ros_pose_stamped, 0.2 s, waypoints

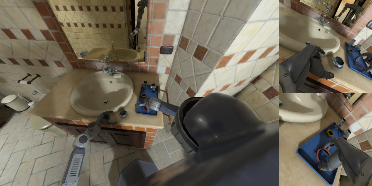R 408 -337 23, 0 0 -100, 88 -48 0, 60, tips 15 7 125, 23 82 125, 6 83 125, -10 41 60, -21 40 54. L 467 -72 52, -11 -86 -50, -99 13 0, 55, tips 15 1 125, 15 -94 125, 7 -44 74, -10 -40 66, -22 -39 60. Base. Head -35 48. Camera 97 -46 670, 55 -38 -75, -57 -82 0
right_pose: {position: {x: 0.4077, y: -0.3368, z: 0.0229}, orientation: {x: -0.861, y: -0.509, z: 0.001, w: 0.001}}
right_gripper: {position: 0.0601}
right_thumb: {thumb_x: 0.0152, thumb_y: 0.0073, thumb_z: 0.1246}
right_index: {index_x: 0.0234, index_y: 0.0822, index_z: 0.1255}
right_middle: {middle_x: 0.0059, middle_y: 0.0826, middle_z: 0.1255}
right_ring: {ring_x: -0.0097, ring_y: 0.0408, ring_z: 0.0600}
right_little: {little_x: -0.0211, little_y: 0.0401, little_z: 0.0544}
left_pose: {position: {x: 0.4666, y: -0.0721, z: 0.0519}, orientation: {x: 0.572, y: -0.651, z: 0.329, w: 0.375}}
left_gripper: {position: 0.0545}
left_thumb: {thumb_x: 0.0153, thumb_y: 0.0007, thumb_z: 0.1246}
left_index: {index_x: 0.0150, index_y: -0.0941, index_z: 0.1254}
left_middle: {middle_x: 0.0066, middle_y: -0.0436, middle_z: 0.0739}
left_ring: {ring_x: -0.0099, ring_y: -0.0403, ring_z: 0.0660}
left_little: {little_x: -0.0217, little_y: -0.0388, little_z: 0.0600}
base: {forward: 0.0000, left: 0.0000, turn_left: 0.000}
head: {pan: -0.604, tilt: 0.840}

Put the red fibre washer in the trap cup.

right_pose: {position: {x: 0.4096, y: -0.3310, z: 0.0421}, orientation: {x: -0.861, y: -0.509, z: 0.001, w: 0.001}}
right_gripper: {position: 0.0456}
right_thumb: {thumb_x: 0.0157, thumb_y: 0.0130, thumb_z: 0.1247}
right_index: {index_x: 0.0229, index_y: 0.0791, index_z: 0.1254}
right_middle: {middle_x: 0.0060, middle_y: 0.0803, middle_z: 0.1253}
right_ring: {ring_x: -0.0105, ring_y: 0.0416, ring_z: 0.0587}
right_little: {little_x: -0.0208, little_y: 0.0404, little_z: 0.0541}
left_pose: {position: {x: 0.4664, y: -0.0721, z: 0.0520}, orientation: {x: 0.572, y: -0.650, z: 0.329, w: 0.375}}
left_gripper: {position: 0.0548}
left_index: {index_x: 0.0150, index_y: -0.0946, index_z: 0.1253}
left_middle: {middle_x: 0.0066, middle_y: -0.0436, middle_z: 0.0740}
left_little: {little_x: -0.0215, little_y: -0.0388, little_z: 0.0601}
